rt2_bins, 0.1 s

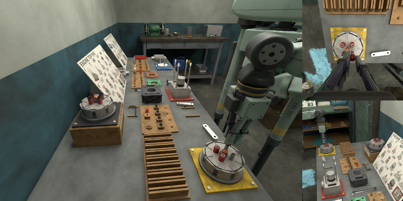R 511 41 123, 0 -1 -100, -59 -81 1, 15. Base. Camera 903 116 431, -58 -64 -51, -75 67 1

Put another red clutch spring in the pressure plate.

0 128 128 123 130 128 128 235 128 128 128
